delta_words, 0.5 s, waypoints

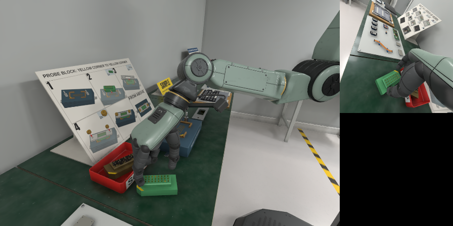R -24 297 319, 1 100 -1, -80 1 -61, 47, tips 19 11 149, 20 101 150, 8 53 89, -13 49 80. Camera 353, 1 40 91, 100 -3 0

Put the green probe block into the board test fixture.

R right 0 cw 34 open 1t500500500i500500500m500500500r500500500
